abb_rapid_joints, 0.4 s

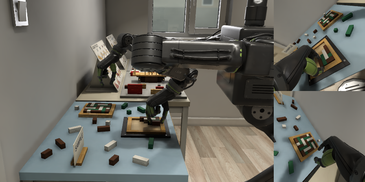R joints 72 48 -63 87 76 -66 1, 583 -225 120, 0 0 -100, 83 56 0, 15, tips 15 26 124, 16 68 125, 6 43 74, -10 40 66, -22 39 60. L joints 93 7 -113 127 -131 94 -50, 340 -12 30, 0 1 -100, -100 -8 0, 16, tips 15 -25 124, 15 -67 125, 6 -45 62, -10 -43 56, -22 -41 51. Torso joints 320. Base. Camera 318 911 419, 10 -95 -28, -99 -11 1
T_ROB_R: MoveAbsJ [72.1,48.1,-63.1,87.4,76.4,-65.5,1.2], vmax, fine, tool0;
T_ROB_R: g_MoveTo 15.2;
T_ROB_R: Set_thumb [15.1,25.6,124.1];
T_ROB_R: Set_index [15.5,68.3,125.5];
T_ROB_R: Set_middle [6.3,43.2,74.3];
T_ROB_R: Set_ring [-9.8,40.1,66.3];
T_ROB_R: Set_little [-21.5,38.8,59.9];
T_ROB_L: MoveAbsJ [93.2,7.0,-112.7,126.7,-130.6,93.8,-50.2], vmax, fine, tool0;
T_ROB_L: g_MoveTo 15.9;
T_ROB_L: Set_thumb [14.5,-24.8,124.0];
T_ROB_L: Set_index [14.8,-66.7,125.0];
T_ROB_L: Set_middle [6.4,-44.8,62.5];
T_ROB_L: Set_ring [-10.0,-43.3,55.6];
T_ROB_L: Set_little [-21.9,-41.5,51.0];
Set_torso [320.4];
Set_base [0.0,0.0,0.0];

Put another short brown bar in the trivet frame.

T_ROB_R: g_MoveTo 15.0;
T_ROB_R: Set_thumb [15.0,25.4,124.1];
T_ROB_R: Set_index [15.4,68.6,125.5];
T_ROB_R: Set_middle [6.3,43.7,74.4];
T_ROB_R: Set_ring [-9.8,40.1,65.9];
T_ROB_R: Set_little [-20.8,39.0,59.3];
T_ROB_L: g_MoveTo 17.4;
T_ROB_L: Set_thumb [14.4,-22.6,123.9];
T_ROB_L: Set_index [14.8,-68.8,125.0];
T_ROB_L: Set_middle [6.4,-44.8,62.4];
T_ROB_L: Set_ring [-10.2,-43.6,55.4];
T_ROB_L: Set_little [-21.5,-41.5,51.1];
Set_base [0.0,0.2,0.0];
